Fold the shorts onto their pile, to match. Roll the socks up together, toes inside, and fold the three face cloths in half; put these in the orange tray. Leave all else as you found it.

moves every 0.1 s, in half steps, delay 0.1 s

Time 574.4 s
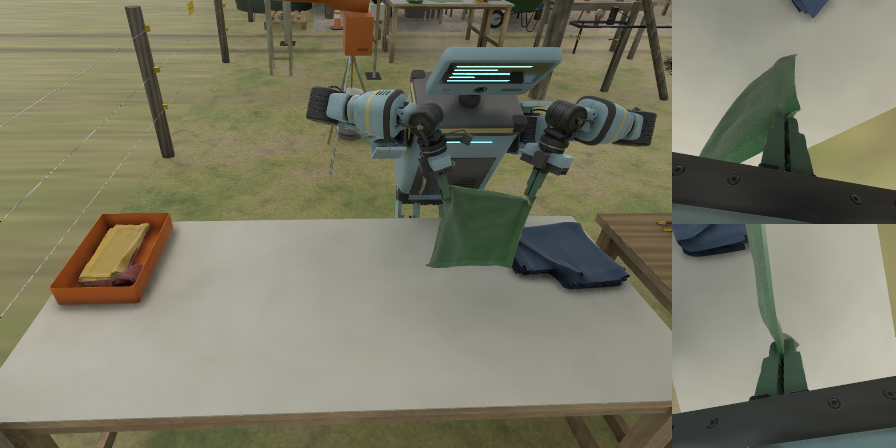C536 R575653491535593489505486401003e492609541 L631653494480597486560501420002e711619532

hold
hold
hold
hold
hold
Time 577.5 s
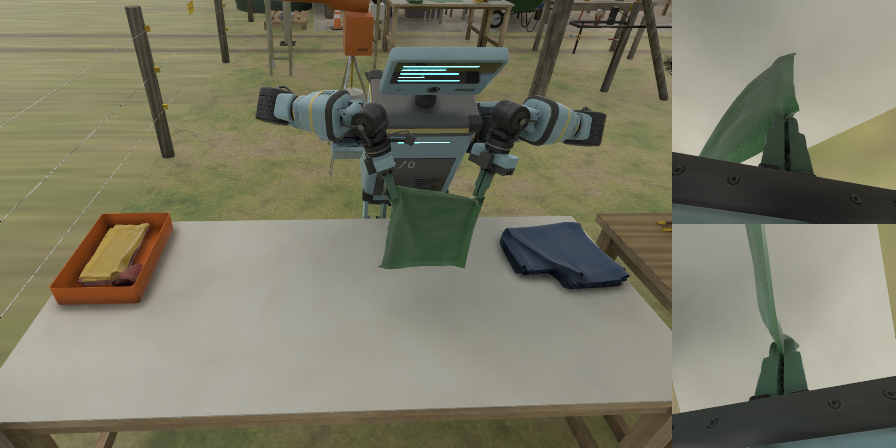C536 R536653489535593489505486401003e451609538 L592653492480597486561501420002e670619530

B500465501
B500464501
B500463500
B500463500
B500462501
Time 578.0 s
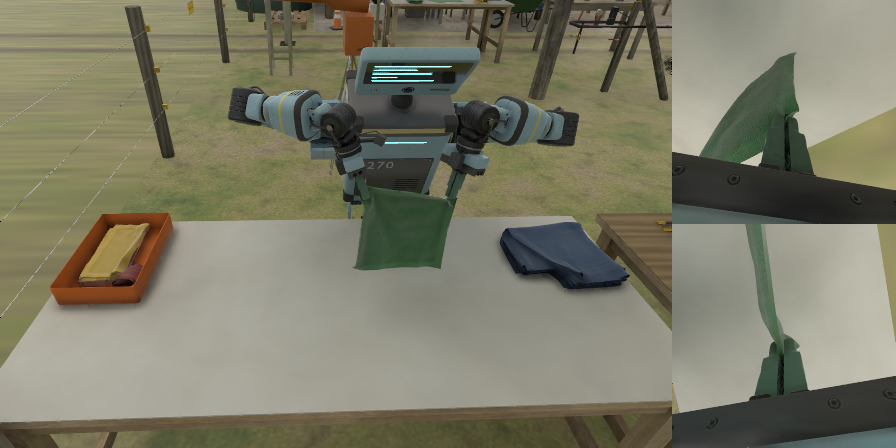C536 R517653488535593489505486401003e431609537 L573653491480597486561501421002e650619529

B500461501
B500461501
B500461501
B500460501
B500460501
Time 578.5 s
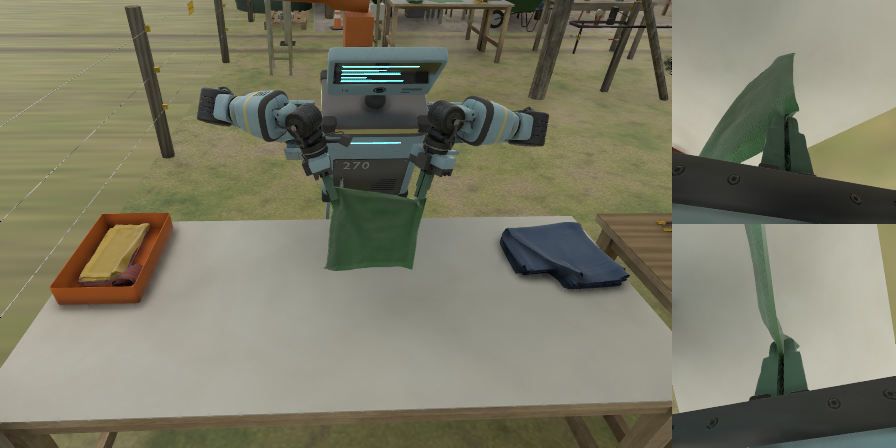C536 R496653487535593489506486401003e410609535 L552653490480597486561501421002e629619529

B500459500
B500460500
B501460501
B501460501
B500461501
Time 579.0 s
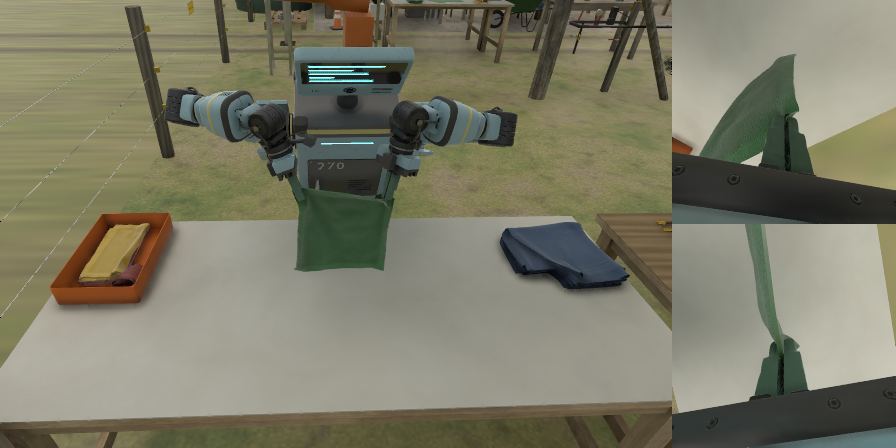C536 R474653485535593489506486401003e388609534 L530653489480597485561501421002e607619528

B500461501
B500461501
B500462501
B500463501
B500464500
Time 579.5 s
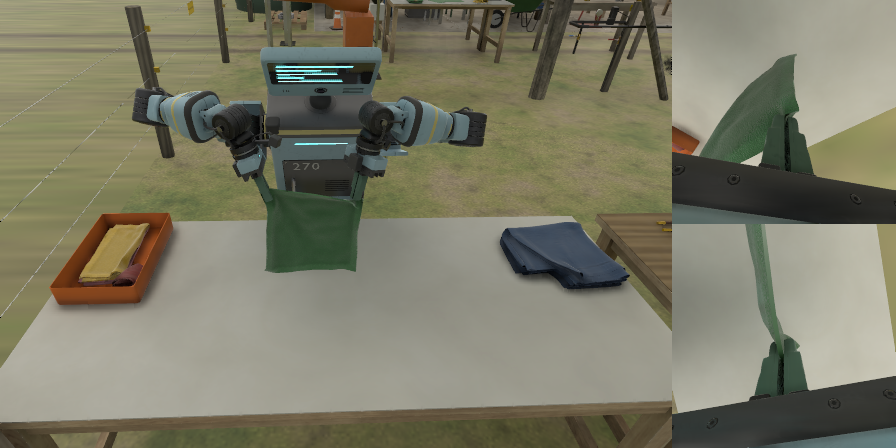C536 R453653484535593489506486401003e367609532 L509653487480597485562501421002e586619527

B500465500
B500466501
B500467501
B500468501
B500469500
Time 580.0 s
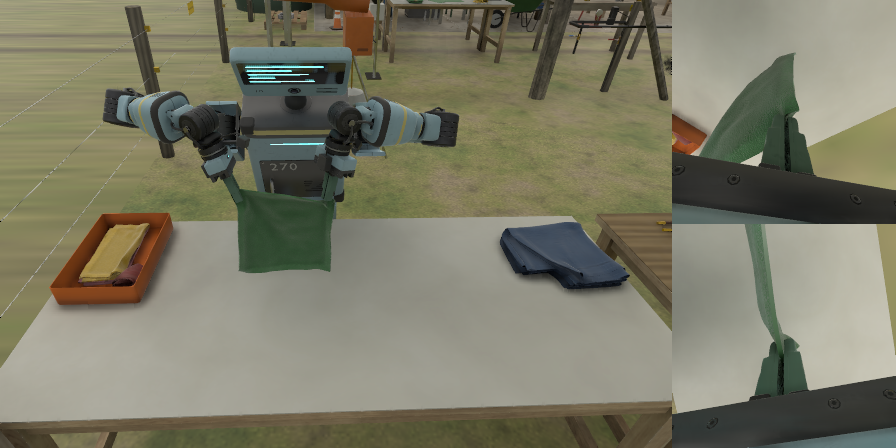C536 R434653483535593489506486401003e348609531 L490653486481597485562501421002e567619526

B500470500
B500472501
B500474501
R502500500500498500500 B500475500
B500477500
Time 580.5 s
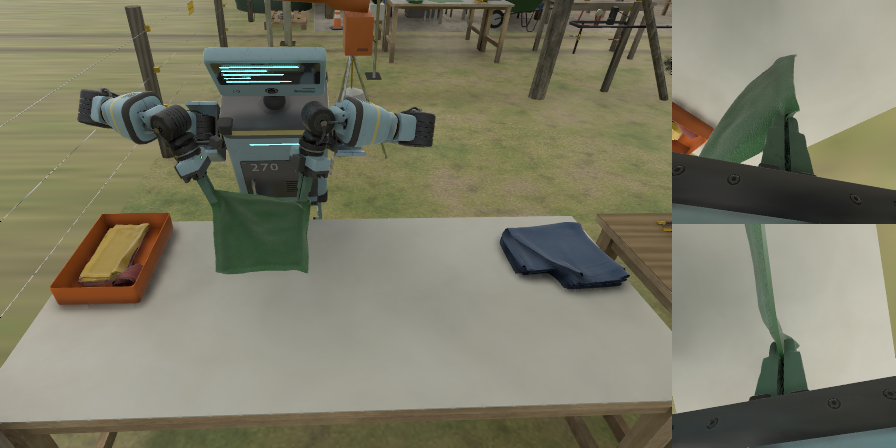C536 R419653482535593489507486401003e333609530 L475653485481597485562501421002e552619525

B501478501
B501480501
B500482500
B500483500
B500485500
